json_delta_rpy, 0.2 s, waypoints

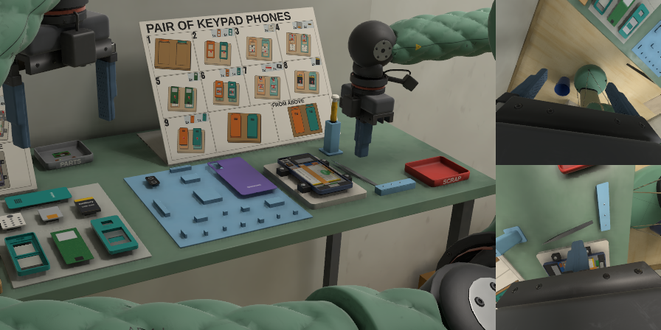R 537 -341 65, 0 0 -100, -92 39 0, 0. L 549 327 302, 0 0 -100, 0 -100 0, 110. Camera -111 798 604, 58 -71 -41, -77 -64 3

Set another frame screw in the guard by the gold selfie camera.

{"right": {"position": {"x": -71.2, "y": -27.6, "z": -14.9}, "rotation": {"roll": 0.0, "pitch": 0.1, "yaw": -0.1}}, "left": {"position": {"x": -0.1, "y": 0.0, "z": 0.1}}}
